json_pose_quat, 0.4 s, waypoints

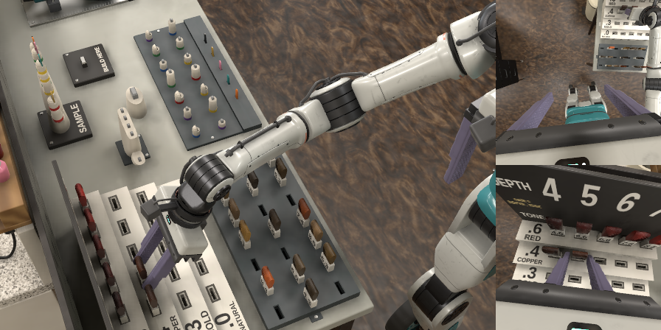R 694 -365 875, 49 -10 -86, -18 -98 0, 43. L 373 12 1297, 0 0 -100, 0 -100 0, 128. Camera 869 206 1991, -33 -48 -81, -83 56 1
{"right": {"position": [0.694, -0.365, 0.875], "rotation": [0.026, 0.961, -0.089, 0.260], "gripper": 0.043}, "left": {"position": [0.373, 0.012, 1.297], "rotation": [0.000, -1.000, 0.000, 0.000], "gripper": 0.128}}

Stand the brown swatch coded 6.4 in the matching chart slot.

{"right": {"position": [0.592, -0.377, 0.917], "rotation": [0.025, 0.962, -0.089, 0.259]}, "left": {"position": [0.372, 0.012, 1.297]}}
